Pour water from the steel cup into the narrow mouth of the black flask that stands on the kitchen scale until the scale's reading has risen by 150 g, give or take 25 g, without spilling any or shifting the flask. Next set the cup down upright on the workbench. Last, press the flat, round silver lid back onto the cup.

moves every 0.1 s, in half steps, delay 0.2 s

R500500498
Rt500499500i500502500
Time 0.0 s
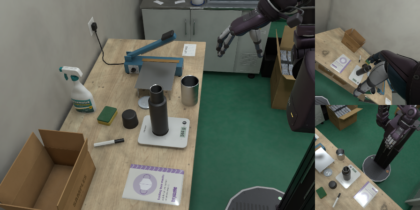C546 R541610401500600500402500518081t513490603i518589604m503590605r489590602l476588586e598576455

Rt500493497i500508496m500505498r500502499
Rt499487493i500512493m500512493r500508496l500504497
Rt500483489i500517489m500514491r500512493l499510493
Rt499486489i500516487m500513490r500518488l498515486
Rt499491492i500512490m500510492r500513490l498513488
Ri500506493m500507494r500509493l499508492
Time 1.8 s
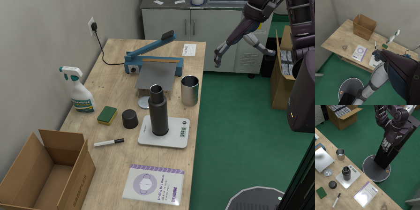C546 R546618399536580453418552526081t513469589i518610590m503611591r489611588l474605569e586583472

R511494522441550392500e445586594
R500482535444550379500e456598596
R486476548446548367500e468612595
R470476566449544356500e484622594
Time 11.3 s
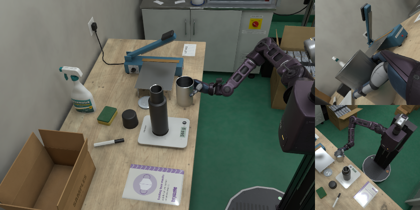C546 R513733505410500456456500590080t513487602i517580607m503578606r489578602l477579590e610697525

Rt499536502
Rt498535502i500477497l500498501
hold
hold
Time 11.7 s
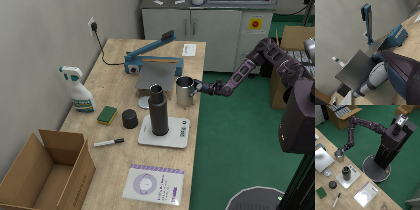C546 R513733505410500456456499590076t514488602i517577606m503577606r490577602l477577591e610697525

Rt498533502i500479498r500490500l500498501
hold
hold
R500492498t497532502i500478499m501477496
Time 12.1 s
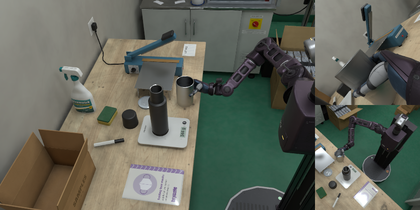C546 R513733505410500456456499590076t513488602i517577605m503577606r489577602l477575592e610697525

R501484496
R501470496t496531502
R503456493
R504440491
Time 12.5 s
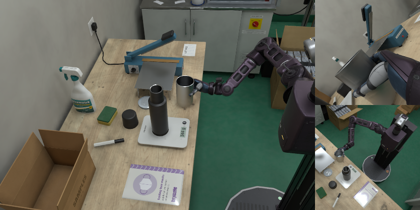C546 R513731505410500456456500590077t513488602i517577605m503577606r489577602l477575592e611696526

R502430489
R495426487502496500500
R486426483502492502500
R471434480504486501500r501489501l500498501
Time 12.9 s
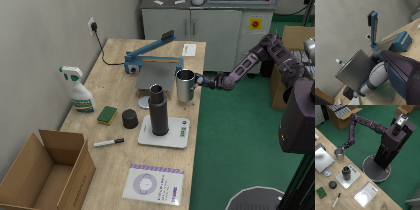C546 R513717503410501456456500590077t513488602i517577605m503577606r489577602l477575592e615690527

R456444479507480503500
R441454476509476502500
R430460473511470502500r501491500
R422466470511466504500
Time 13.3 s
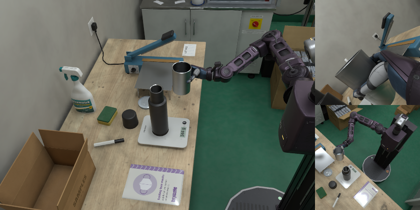C546 R506706499416501446446496584077t513488602i517577605m503577606r489577603l477574592e612689527

R422470470511468504500
R437476475511474502500e442516488
R453482482509480502500e454518488
R462484484506484501500
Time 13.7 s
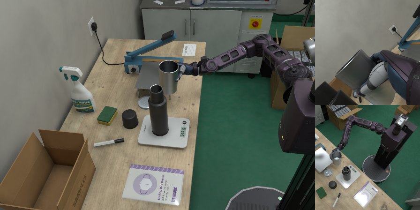C546 R490699492431505427427488568077t513488602i517577605m503577606r489577603l477574592e599693525

R461484482506484501500
R449480481509482502500
R436478481511476502500
R435470476513472505500
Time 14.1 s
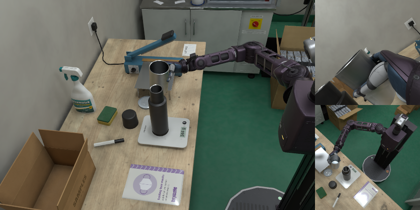C546 R480696488442509419419485556077t513488602i517577605m503577606r489577603l477574592e588707518

R446466471518476508500
R463466473523482511500t497532502m501478497r501492500
R479466478525488513500
R492468481528494516500
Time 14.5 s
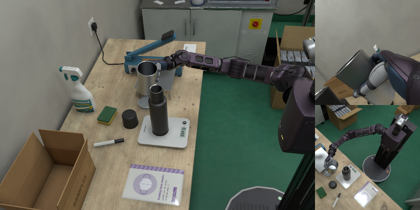C546 R467691483458517411410475537077t513488602i517577605m503577606r489577603l477574592e569709506

R502472483531498518500
R509474484529500518500
R511474485529502518500
R509478486524500515500
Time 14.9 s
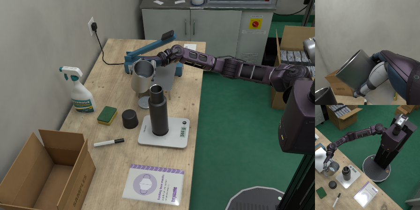C546 R466685480459531414413458526077t513488602i517577605m503577606r489577603l477574592e566706505

R508482488519500512500
R506486490514500509500
R507490494510500506500
R505492495
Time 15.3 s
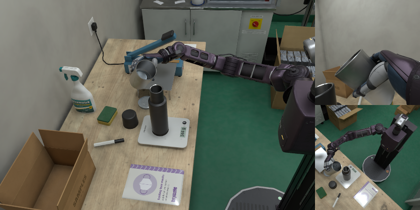C546 R467682478455541421419445518077t514488602i517577605m503577606r489577603l477574592e566704506

hold
hold
hold
hold
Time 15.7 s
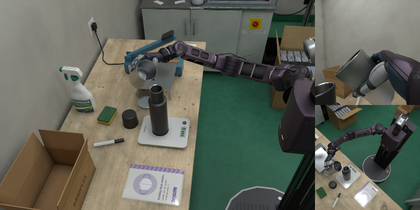C546 R467681477455542421419443517077t514488602i517577605m503577606r489577603l477574592e566704506

hold
R506496499
hold
R505496497
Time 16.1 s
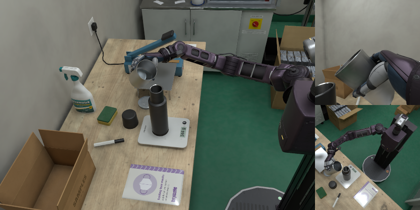C546 R467681477455542421419444517077t514488602i517577605m503577606r489577603l477574592e567704506

hold
hold
R505492493507500503500e504490507
R508488488513502505500
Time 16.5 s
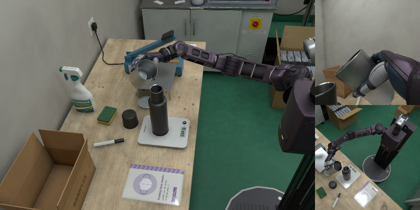C546 R468681477455542421419444517077t514488602i517577605m503577606r489577603l477574592e567704506

R513484485518502508500
R514482480523502511500
R514482480523502513500
R514484480523500513500
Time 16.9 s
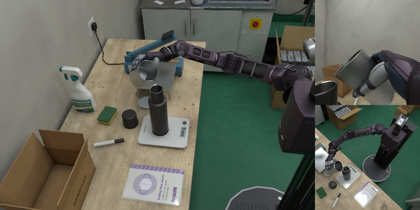C546 R469679475451549428423437510077t514488602i517577605m503577606r489577603l477573592e568702509

R511488485519500510500
R508490488514500507500
R506492492507500505500
hold
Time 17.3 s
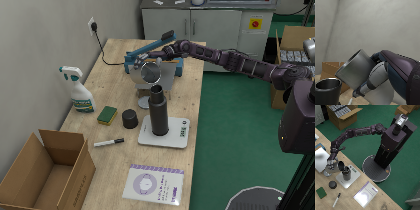C546 R471677472447554435428431502077t514488602i517577605m503576606r490577603l477573592e569700510

hold
hold
hold
hold
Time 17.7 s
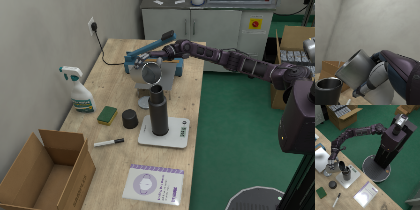C546 R471677472446554435428430501077t514488602i517577605m503576606r490577603l477573592e569700510

hold
hold
hold
hold
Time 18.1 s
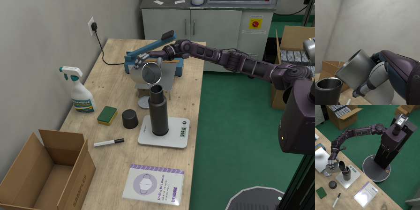C546 R471677472446554435428430501077t514488602i517577605m503576606r490577603l477573592e569700510

hold
R503490493516500509500
R504486491528502516500
R508484488531502520500
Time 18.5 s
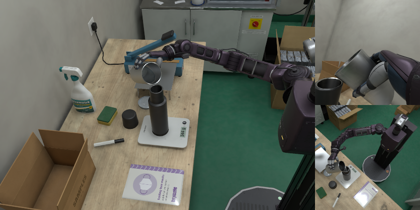C546 R471677472446555436429430500077t514488602i517577605m503576606r490577603l477573592e569700510

R508486490528500516500
R506490492519500510500t495533502l501499500
R505494495508500506500
R505494495505500503500
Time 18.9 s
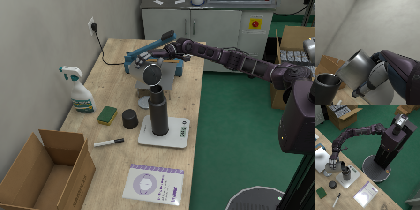C546 R472675471438560449438423485077t514488602i517577605m504576606r490577603l477573592e569698510

R503494495505500503500
hold
R503496495502500502500
R505496495505500503500
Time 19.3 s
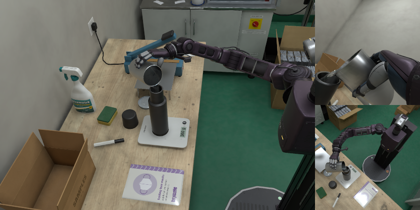C546 R472674471437560451440422482077t515488602i517577605m504576606r490576603l478573592e569698510

R505494495505500503500
R503494497505500503500
R503496497505500503500
R503496495505500503500
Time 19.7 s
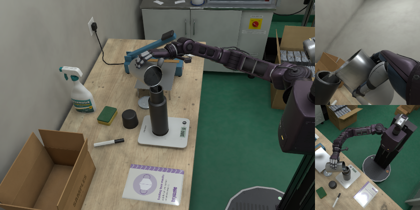C546 R472674470436560452441421480077t515488602i518577605m504576606r490576603l478573592e569698511

R505496495
R505494495505500503500
R503496495505500503500t494533502l499500500
R503496495505500503500
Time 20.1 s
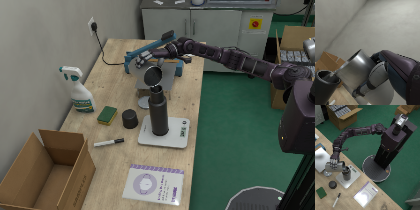C546 R472674470435560454443421478077t515488602i518577605m504576606r490576603l478573592e569698511

R503496495
R505494495505500503500
hold
R505496497505500503500
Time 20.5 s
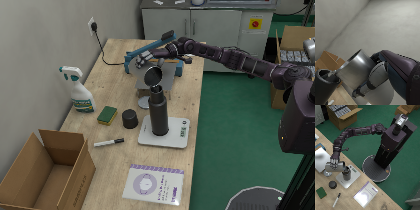C546 R472673470434560456444421476077t515488602i518577605m504576606r490576603l477573592e569698511

R503496497505500503500
R503496495
R503496495504500501500
R505496495505500503500
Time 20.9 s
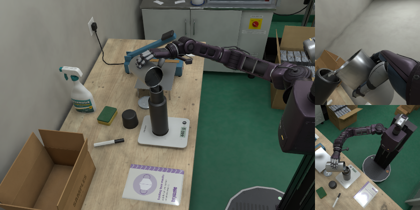C546 R473673470432560457446420473077t515488602i518577605m504576606r490576603l477573592e570698511

R505496495505500503500
R503496495505500503500
R503496495502500502500
R500500500490500494500
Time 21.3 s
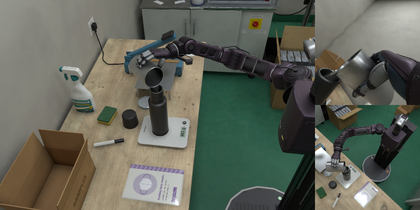C546 R473673469432560459447420471077t514488602i518577605m504576606r490576603l477573592e570698511

R497506507478500486500
R496508509472500484500
R496508509472500484500
R497510507474500483500
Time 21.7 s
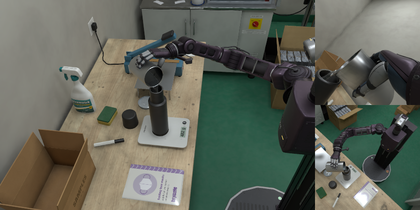C546 R472674470435560453442421479077t514488602i518577605m504576606r490576603l477573592e569699510

R497510505474500483500
R497510503472500484500
R498508500474500483500e504502501
R500504500483500489500e505498503
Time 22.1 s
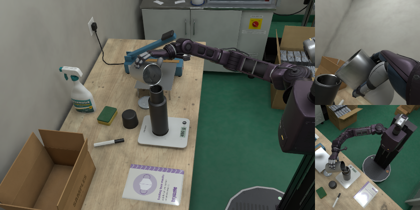C546 R471676472443557441432427495077t514488602i518577605m504576606r490576603l477573592e569700510

hold
R503498497
hold
hold
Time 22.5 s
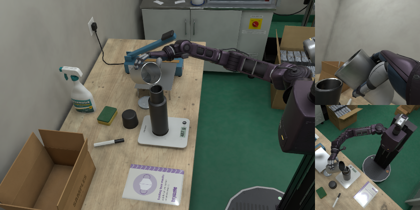C546 R471677472447554435427431503077t514488602i518577605m504576606r490576603l477573592e569700510

hold
hold
hold
hold
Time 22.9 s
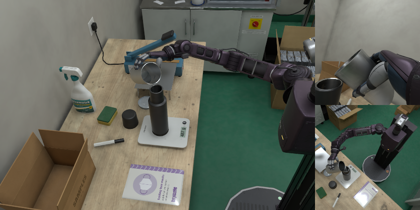C546 R471677472447554435427431503077t514488602i518577605m504576606r490576603l477573592e569700510

hold
hold
hold
hold
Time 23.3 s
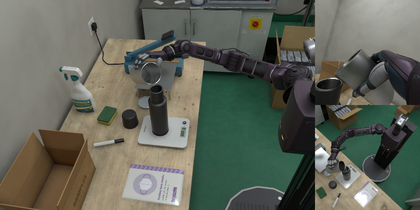C546 R471677472447554435427431503077t514488602i518577605m504576606r490576603l477573592e569700510

hold
hold
R502500500498500498500
R500504502493500495500
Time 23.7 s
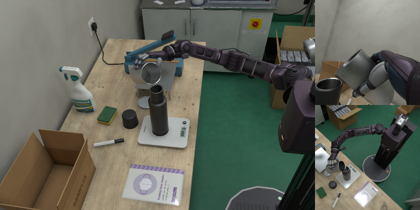C546 R471677472447554435427431503077t514488602i518577605m504576606r490576603l477573592e569700510

R497510507486500493500
R494516510481500488500t494533502r501493500l501500500
R491520514476500485500
R489520517472500484500
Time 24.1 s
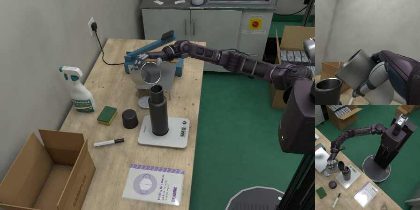C546 R470679474449551431424435508077t514488602i518577605m504576606r490576603l477573592e569702509

R490522519471500482500
R491522516471502482500
R491520516469502482500
R492520518469500482500
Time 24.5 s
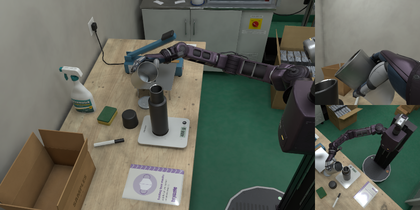C546 R468684478456542421416449520077t513488602i518577605m504577606r490577603l478574592e568704508

R496520519472500484500
R502520520474502483500l499498501
R522520524478504486500
R544522531481506490500
